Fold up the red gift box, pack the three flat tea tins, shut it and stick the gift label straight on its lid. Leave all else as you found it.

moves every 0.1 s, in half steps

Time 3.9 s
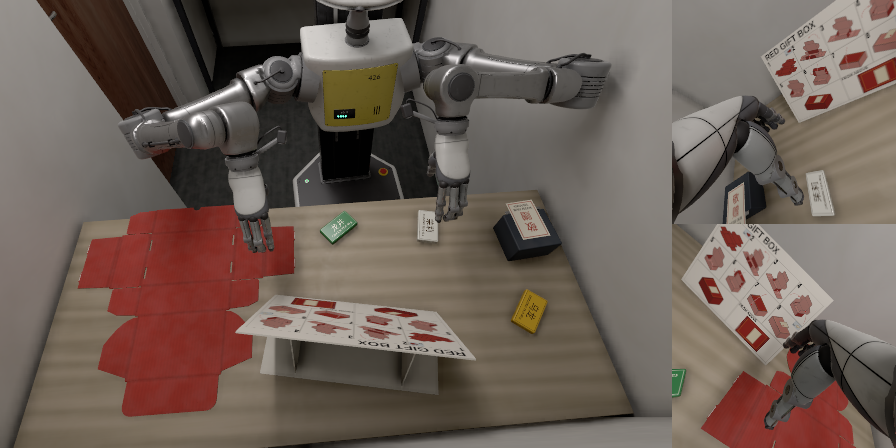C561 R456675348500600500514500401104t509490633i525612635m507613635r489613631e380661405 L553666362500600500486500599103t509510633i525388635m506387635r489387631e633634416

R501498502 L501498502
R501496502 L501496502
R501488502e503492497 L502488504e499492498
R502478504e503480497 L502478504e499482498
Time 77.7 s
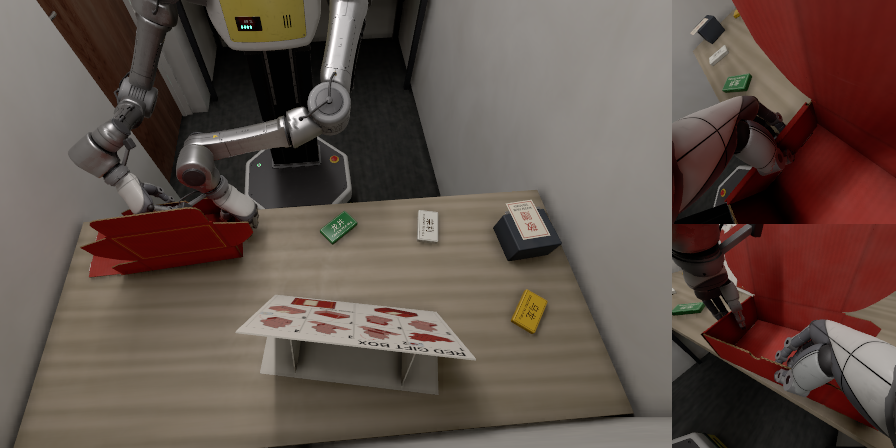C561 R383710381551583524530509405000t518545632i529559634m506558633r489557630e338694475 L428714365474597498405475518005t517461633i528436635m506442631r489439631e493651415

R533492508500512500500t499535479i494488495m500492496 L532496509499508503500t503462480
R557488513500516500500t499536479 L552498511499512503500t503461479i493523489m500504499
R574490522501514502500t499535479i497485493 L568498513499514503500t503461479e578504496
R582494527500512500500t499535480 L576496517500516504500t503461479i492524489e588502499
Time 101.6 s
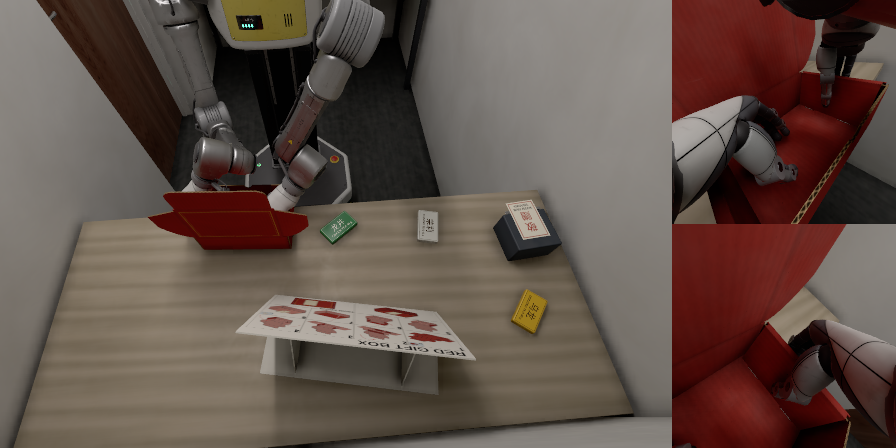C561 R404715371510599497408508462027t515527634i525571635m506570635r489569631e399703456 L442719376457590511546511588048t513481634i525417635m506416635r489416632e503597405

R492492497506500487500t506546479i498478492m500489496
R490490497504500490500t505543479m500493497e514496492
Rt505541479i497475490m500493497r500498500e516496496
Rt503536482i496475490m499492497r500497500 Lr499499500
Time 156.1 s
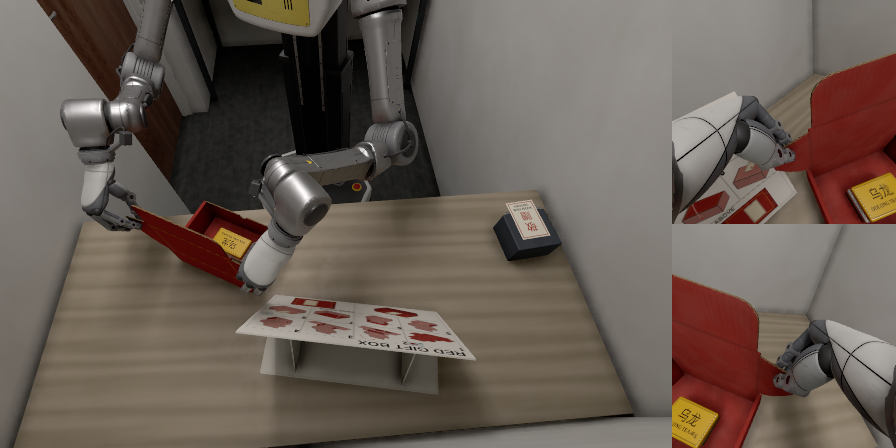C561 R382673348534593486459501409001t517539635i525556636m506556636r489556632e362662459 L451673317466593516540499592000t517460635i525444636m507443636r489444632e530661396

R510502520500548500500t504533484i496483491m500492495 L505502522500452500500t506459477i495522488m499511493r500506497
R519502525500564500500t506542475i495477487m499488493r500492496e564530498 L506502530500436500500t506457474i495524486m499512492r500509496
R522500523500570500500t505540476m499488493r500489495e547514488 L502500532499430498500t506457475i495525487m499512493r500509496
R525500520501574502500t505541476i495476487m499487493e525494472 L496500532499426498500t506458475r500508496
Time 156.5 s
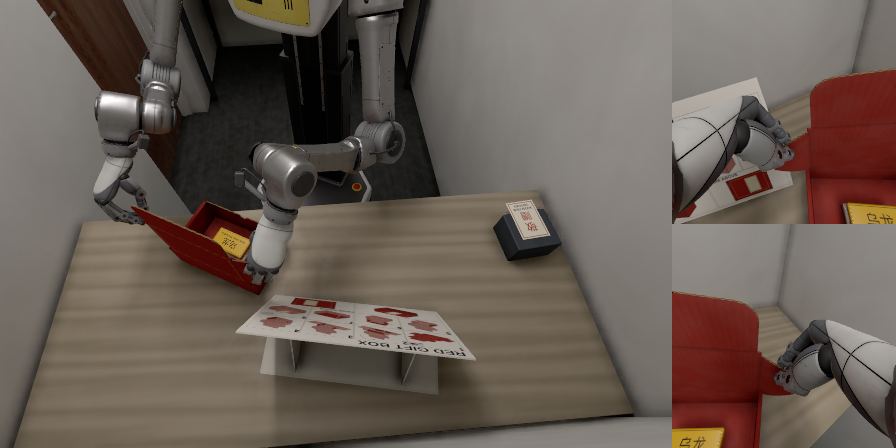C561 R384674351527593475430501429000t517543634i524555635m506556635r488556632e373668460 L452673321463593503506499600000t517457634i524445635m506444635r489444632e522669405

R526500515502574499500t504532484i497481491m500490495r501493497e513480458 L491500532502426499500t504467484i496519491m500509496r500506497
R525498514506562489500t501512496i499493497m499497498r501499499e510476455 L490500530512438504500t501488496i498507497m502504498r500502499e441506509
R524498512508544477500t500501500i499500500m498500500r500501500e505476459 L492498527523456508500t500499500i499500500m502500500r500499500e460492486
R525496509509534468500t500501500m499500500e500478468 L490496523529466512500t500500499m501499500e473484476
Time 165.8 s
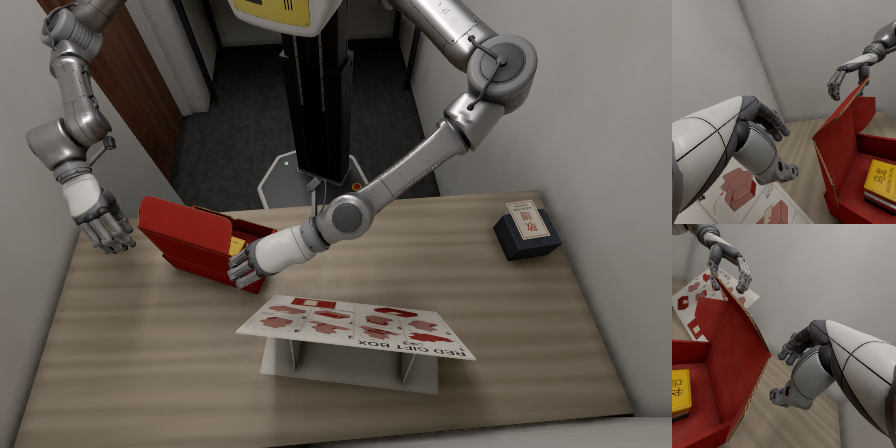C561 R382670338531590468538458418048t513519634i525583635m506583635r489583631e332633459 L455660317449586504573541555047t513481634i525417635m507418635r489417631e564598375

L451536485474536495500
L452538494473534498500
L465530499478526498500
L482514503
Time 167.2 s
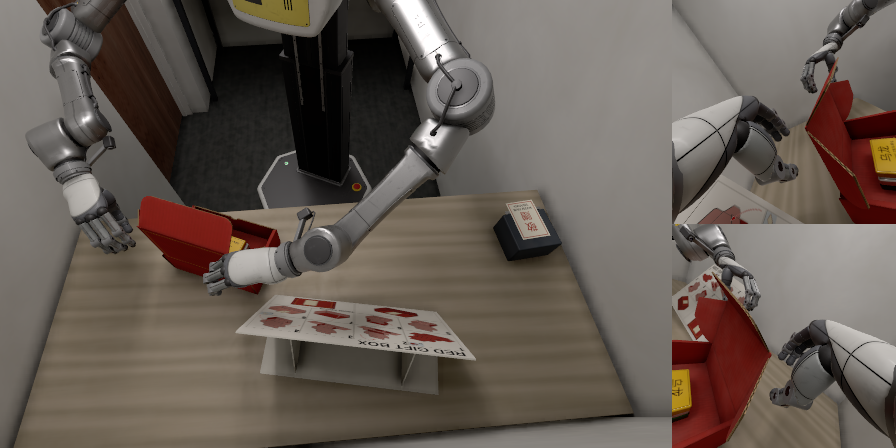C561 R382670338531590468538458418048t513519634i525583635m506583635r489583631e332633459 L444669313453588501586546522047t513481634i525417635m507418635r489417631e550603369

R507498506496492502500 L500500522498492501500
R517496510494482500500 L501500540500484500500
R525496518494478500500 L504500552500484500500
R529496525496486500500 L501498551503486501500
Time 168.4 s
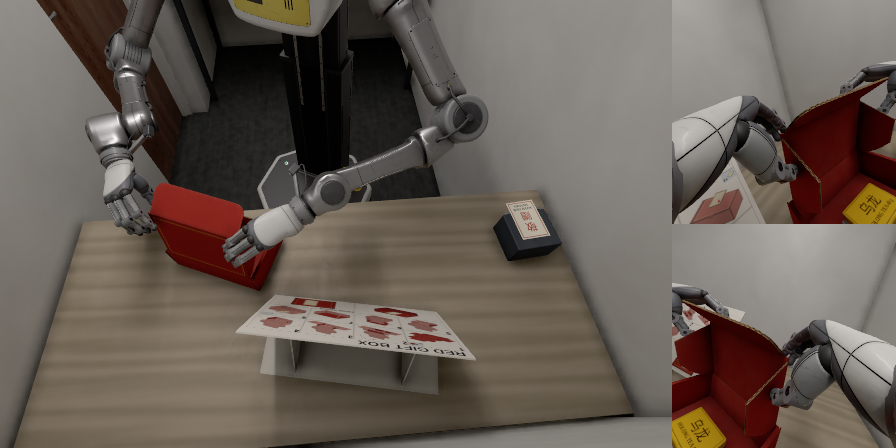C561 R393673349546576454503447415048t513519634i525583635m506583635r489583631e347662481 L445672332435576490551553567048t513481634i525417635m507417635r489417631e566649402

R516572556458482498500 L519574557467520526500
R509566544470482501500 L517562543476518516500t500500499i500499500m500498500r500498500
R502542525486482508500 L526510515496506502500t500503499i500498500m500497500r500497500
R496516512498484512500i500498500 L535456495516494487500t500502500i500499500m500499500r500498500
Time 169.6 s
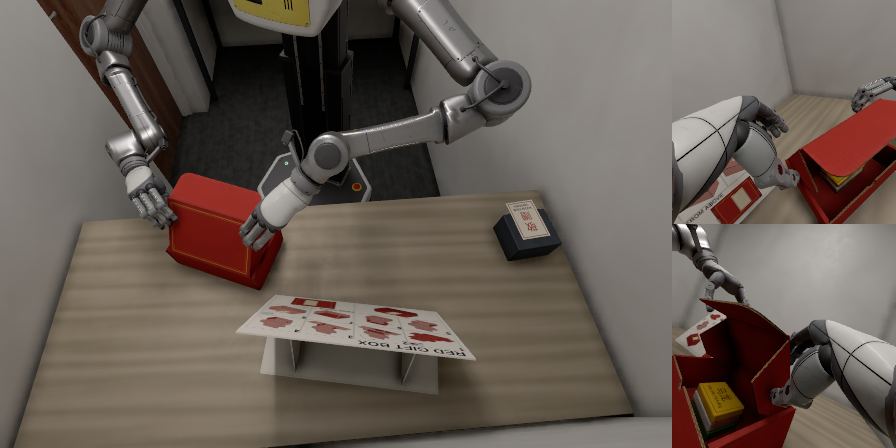C561 R395687360553565446520428433049t513518634i525584635m506583635r489583631e335651483 L455668343457590506552520583064t512489634i525409636m507408635r489408631e573616386

Ri499493500 L486478512534484467500e444428436
L478482515534484467500e430446440
Ri500493500 L464488519534484467500e415458440
Ri500493499 L449492523532484468500
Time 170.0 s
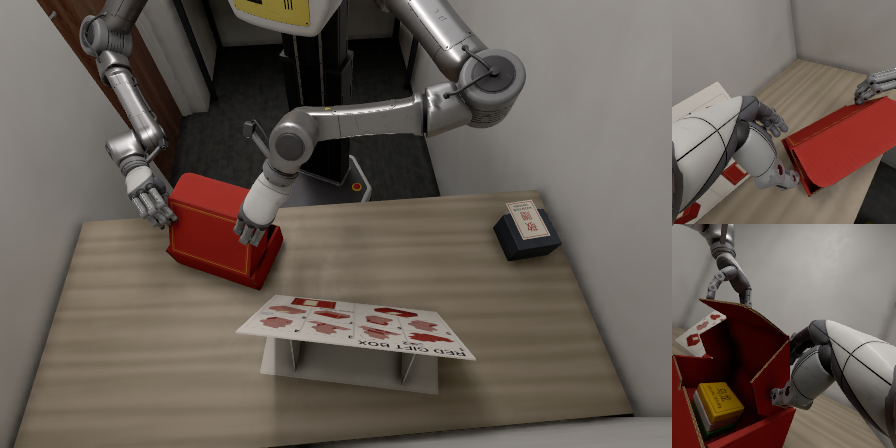C561 R395686360553565446520428433048t513518634i525583636m506583635r489583631e335651483 L451665347479594528540482590066t512490634i525408636m507407635r489407631e560603373

L425502528529486471500
Rt500502500 L402514531524488475500
L392524531517492482500
L398526531510494492500
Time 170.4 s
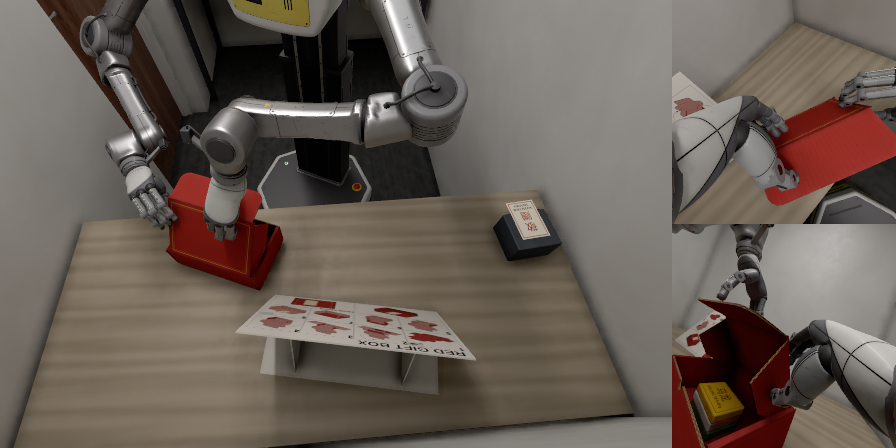C561 R395687360553565446520428433047t513519634i525582635m506583635r489583631e335651483 L433668353492589544527459587066t512490634i525408636m507407635r489407631e534604364

L437518521
L480506508
L501498502498500501500
R503498503t500499500
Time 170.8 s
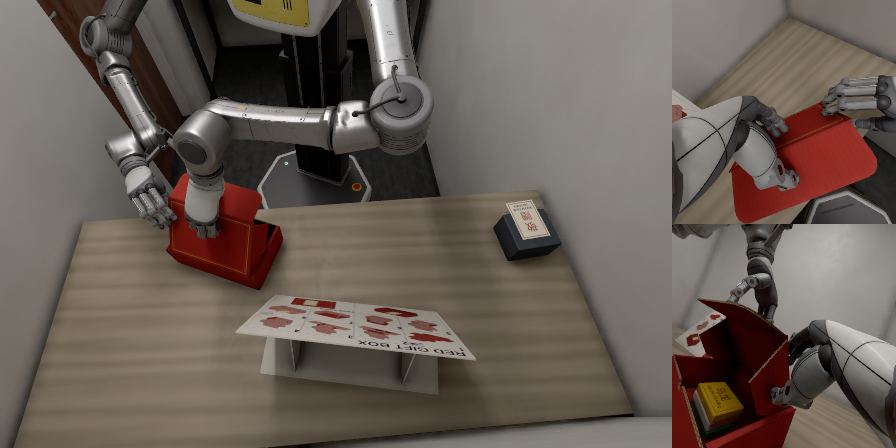C561 R395687360553565446520428433046t513519634i525581635m506583635r489583631e335651483 L425670356493589545525458587066t512490634i525408636m507407635r489407631e525607363

hold
hold
Ri499496499 L503504503500502500500
R499498498503500501500t500502500i500498500m500498500r500498500 L506510504
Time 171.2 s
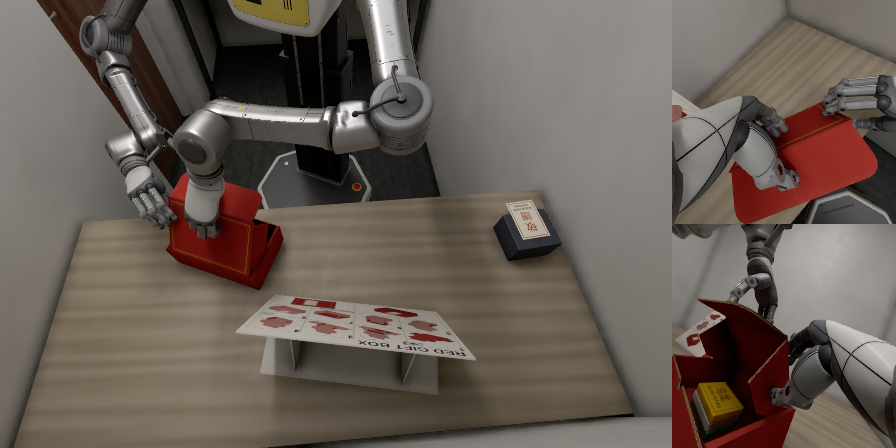C561 R395687360553565446520428433047t513519634i525581635m506583635r489583631e335651483 L425671356493589545526458587066t512490634i525408636m507407635r489407631e525607363

R479490476517504506500t500506500i500496500r500495500 L506512504500502500500e500500500
R460484449532510511500t501520496i499490498m500495498r500494500 L504510505503502501500
R466486436540512514500t503535489i498481495m500490497r500497500 L503506503
R483496436545514514500t504536486i498479494m500487497r500496500 L503504503500502500500
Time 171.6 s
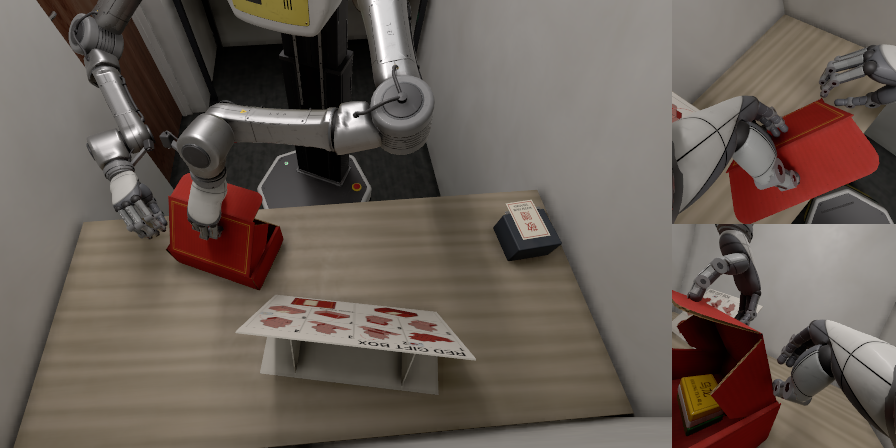C561 R389686353548575455520441422028t516532632i524573634m506579634r489578631e333646475 L425672356493588546527457586067t512491634i525408636m507407635r489407631e526608363

R498502436547514515500t498488504i501506503m500501502r500498500
R504506440547514515500t495477509i502511505m500502503r500497500 L503500503500500500500m500501500
R508508441547514515500i502510503
R512512439548516517500
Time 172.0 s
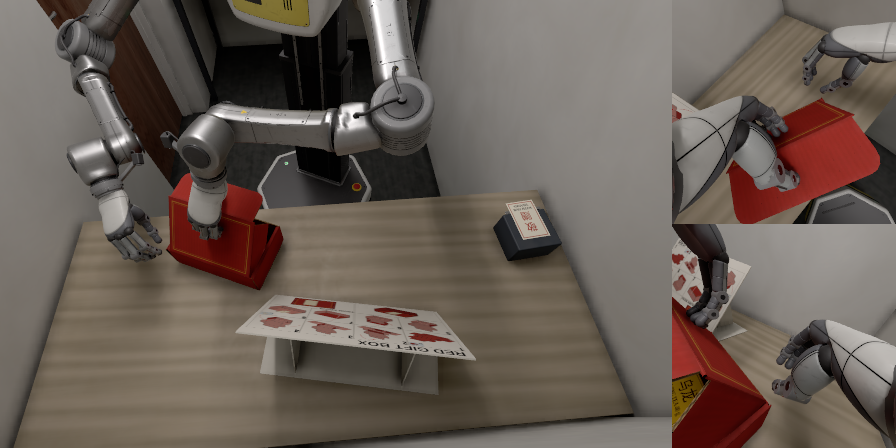C561 R388688341536591480516473405026t515532634i525573636m506575635r489575631e338638455 L425673356494589546527457586067t512491634i525408636m507407635r489407631e526608363

R518520439548514517500 Lm499501501
R527530444545514516500
R545546456533510512500 Lt500499501
R561564475521506509500 Lt500499500
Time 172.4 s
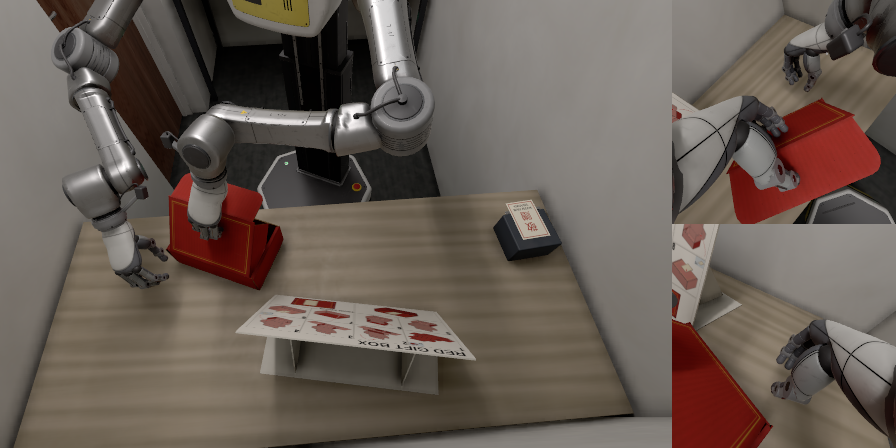C561 R394696328525596511507510401030t515528635i525574635m506574636r489574631e354630432 L425673356494589546527457586067t512491634i525408636m507407636r489407631e526608363

R564570502509504505500 Lt500499500
R557562522502502504500 L500500506496500500500i500501500m500503500r500502500
R533540523 L503508512476502503500i500500499m500501500r500503500
L502516516453504506500t501482499i500509500m500506499r500506500
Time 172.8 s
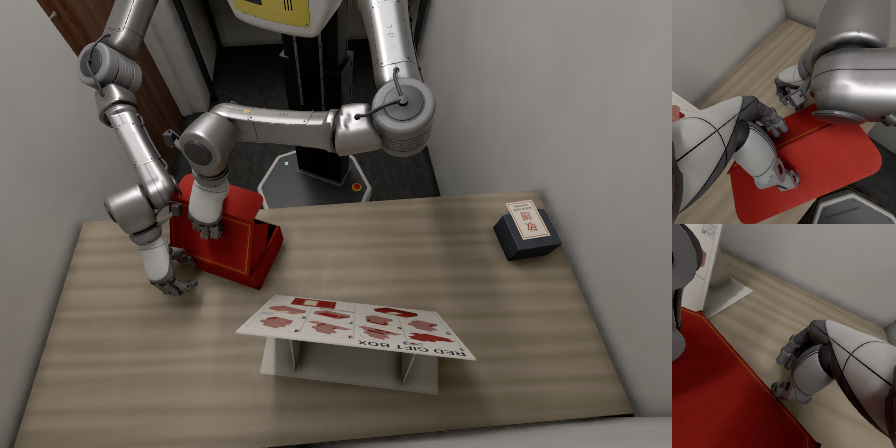C561 R405708330523596515505514401029t515528634i525574635m506574636r489574631e364636430 L426674356493592540528464589066t512491634i525409635m506409636r489409631e527609363

L502520516445504509500t503464494i499519498m500510498
R502500506 L502520514448504510500t504459490i499523497m500513497r500505500
Rt500498500 L501522513453502511500t501475494i499512498m500510498
Rt500497500 L501524513456502509500t499486497i499515497m500514498r500505500
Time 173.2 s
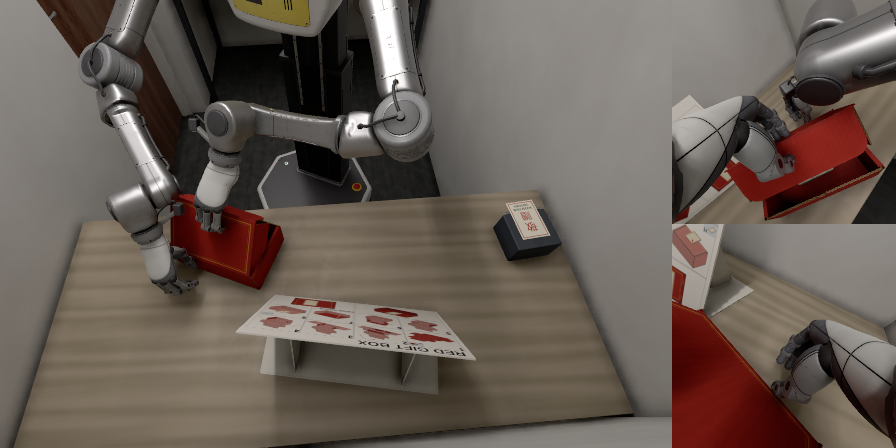C561 R405708330523596515505514401028t515530634i525574635m506574636r489574631e364636430 L426677357487599503531501595030t516466631i524422634m507418634r489415631e529618366

L504532520453502511500t497495499i499512498m500511499r500507500e496560523
R502500504t499496500 L508540525446500511500t497499500i500507499m500507500r500510500e492568529
L507542527448500510500t496503501i500499501m500499501e489570532
Rt499495500 L505542524454498510500t497501501m500498501r500503500e487564531
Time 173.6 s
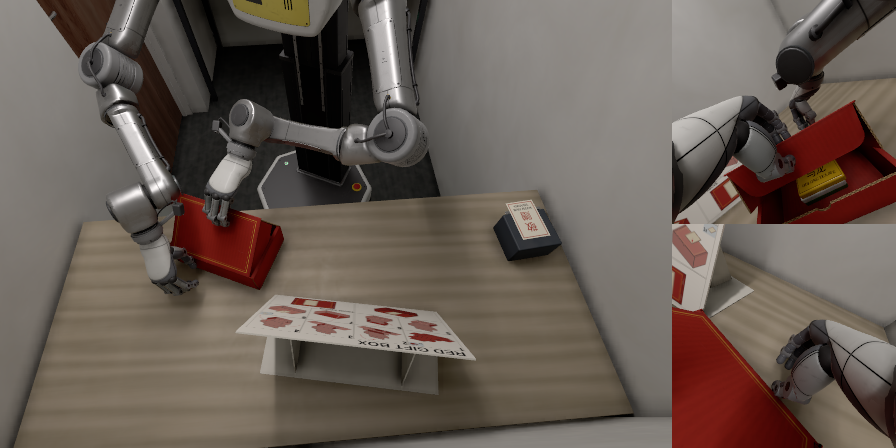C561 R405708330523596515505514401028t515530634i525574635m506574636r489574631e364636430 L427683360480593468531536588026t515469632i524428634m507426634r489424631e528631372

Rt499494500 L506544521461498509500t499498500i500499500m500499500r500497500
L506544521466498507500t501496499i500502499m500501499r500495500
Rt499493501 L503530514480500504500t501496499i500502499r500495500
L500514506492500501500t501497499i500501500m500500499
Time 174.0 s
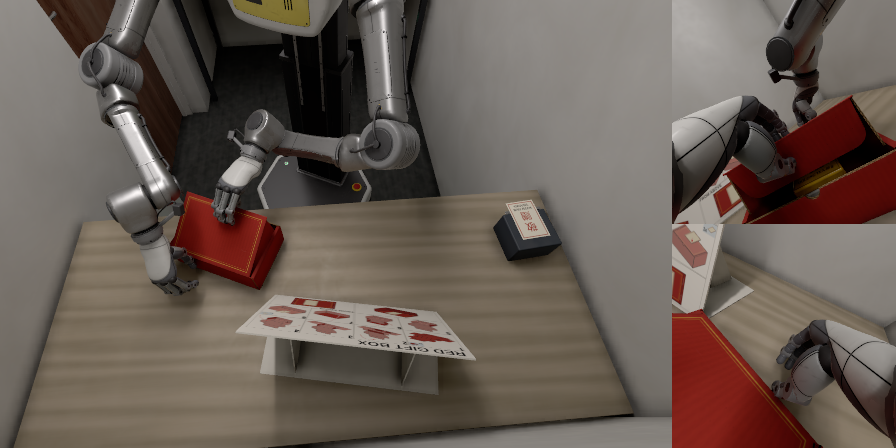C561 R405708330523596515505514401028t515529633i525574635m506574636r489574631e364636430 L428690364476582448527557578030t515472633i524425634m507424634r489420632e525642378

Rt499493501 Lr500499500
Rt499494501 L499502498r500501500
Rt499494501 Lt501496499i500502499m500501500
L500502500t501495499i499503499
L502512506498500501500i499504499
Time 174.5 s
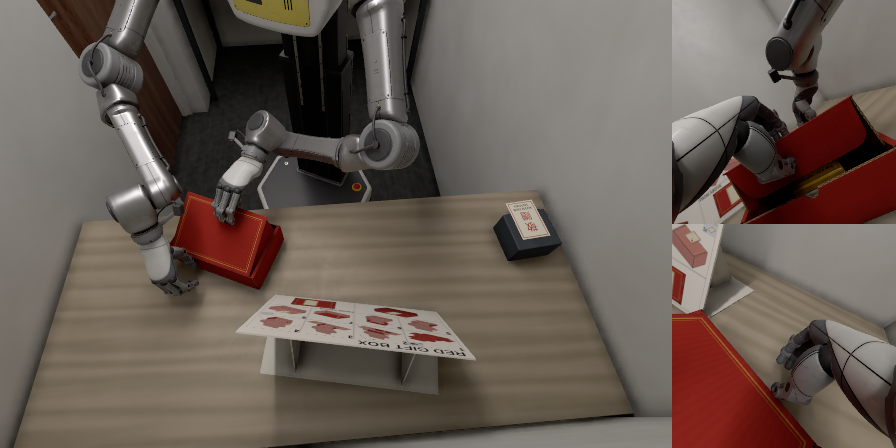C561 R405708330523596515505514401030t515527634i525574635m506574636r489574631e364636430 L428691364476582447527558577031t515472632i524425634m507424633r489420632e525642378

L505522513498502501500t501494498
L506524515504502498500t501493498m500502500
L505520513514502497500t501495498i500503499m500500501r500498500e503494497
L503514512527502493500i500502499m500499500r500497500
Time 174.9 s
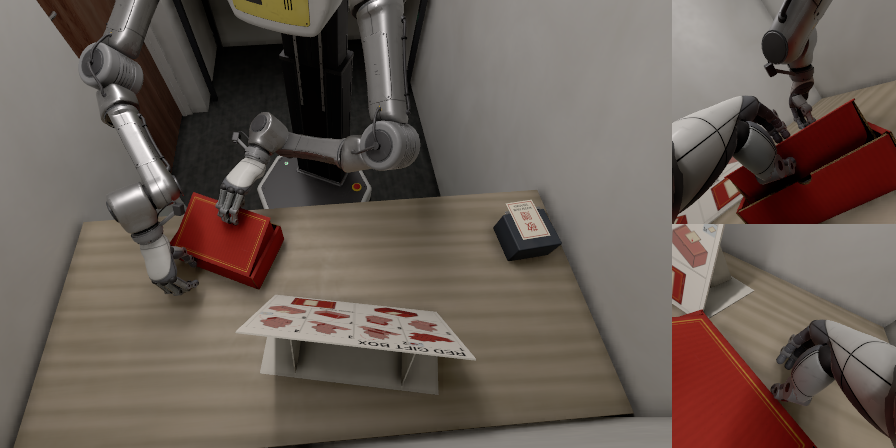C561 R405708330523596515505514401032t514525634i525574635m506574636r489574631e364636430 L429695366476583450528555579032t515472632i524424634m507422634r489420632e526643379

Rt500498500 L503510514537504491500t501495499r500498500
L503514518536502492500t500499500i500497500m500497500r500496500
Rt500499500 L505518517525502492500t500500501i500498501m500500501r500499500
L504520516519500492500t499508502i500493502m500497501r500496500e500492494
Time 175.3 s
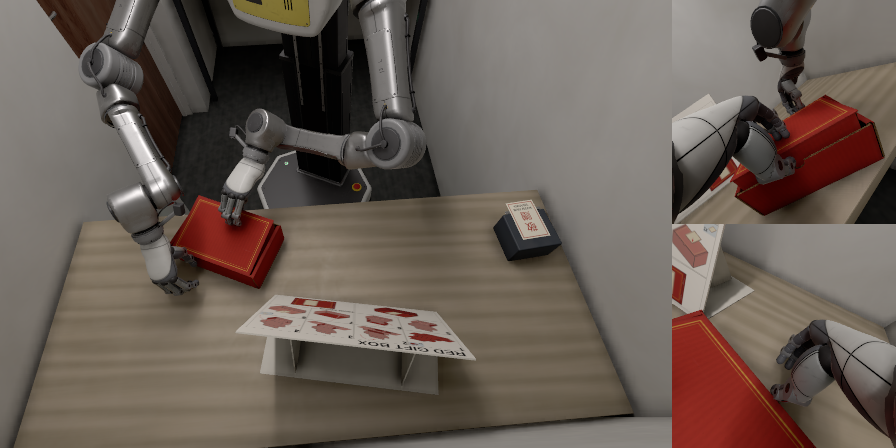C561 R405709330523596515505514401033t514524634i525574635m506574636r489574631e364636430 L430698370480594471532534588036t515472632i524422634m507416635r489416632e529641378

Rt500501500 L503518514517500493500t498511502i501492502m499497501r500497500
L501516508511500495500t498510501m499497500r500497500
Rt500502500 L500514504t499507501
Lt499504500
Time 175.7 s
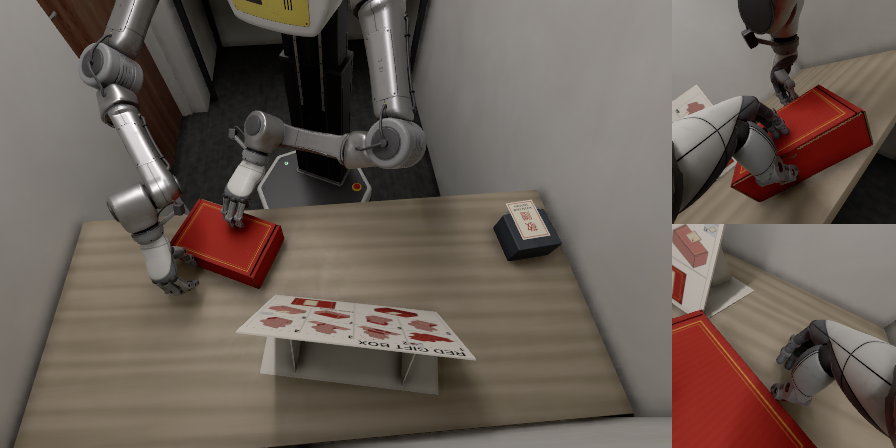C561 R405709330523596515505514401032t514526634i525574635m506574636r489574631e364636430 L431702372483596479533526591054t513483634i525414636m506410635r489413632e529640377

Rt500502500 L501504502i500499500m500502500
hold
Lm500503500
R499492503500498500500t500502500i500499500m500498500r500498500 L504494498t500498500i500502500m500502500r500502500
R491460504496492502500t500504499r500497500e479474496 L527456481504500500500t500497500m500505500
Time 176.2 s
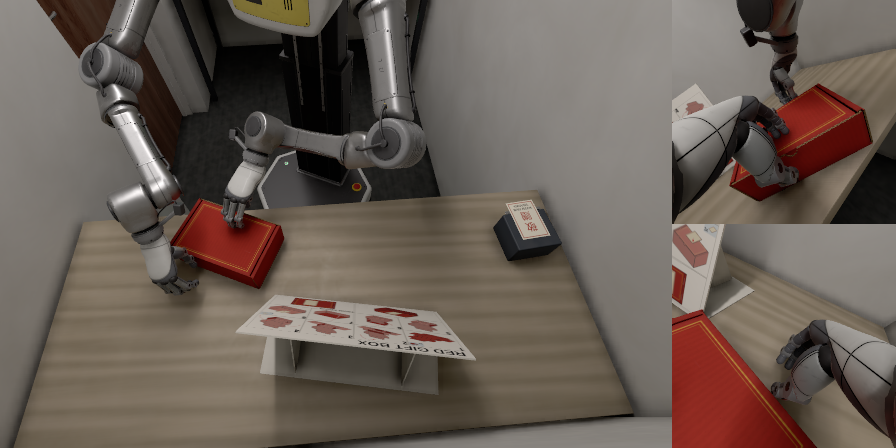C561 R405708330523596515505514401029t515528634i525574635m506573636r489574631e364636430 L431702372484596479533526591056t513485634i525414636m506411635r489413632e529640377

R483426505493484505500t501513497i499493499m500496499r500497500 L553416459507500501500t501496500i500504500m500505500r500504500
R480416515487470512500t500502500i500498500m500497500 L577410439509500501500t501496500i500504500m500505500r500504500e595404474
R482428525482458514500t500504499i500497499m500498499r500499500 L590432425512502502500t500496500m500501500r500505500e606394485
R482448529481452516500t501514495i499492497m500494498 L601452418513502501500t501482497i499511498m500505499r500504500e613392502
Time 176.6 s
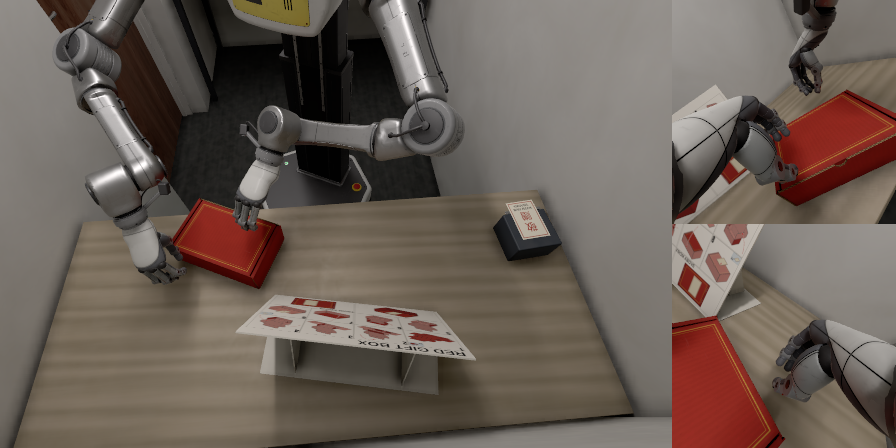C561 R401694332513599510525506403019t516534633i525570635m506570635r489571631e352628433 L446687360483597485534520592046t514480634i525419636m506417635r489418632e548622373

R482464531483452516500t499497501i500500501m500500501 L607464424513502499500t500499500i500504500m500503500e609400518
R483474533481452516500m500502501 L618470450510502494500t500500501i500503500m500505500r500504500e601408530
R484480535481450516500m500503501 L630478480508504488500t500501501i500501500m500504500r500505500e595414541
R485484536481450516500i500501500 L634484506505504485500i500504500m500505500r500505500e590422552
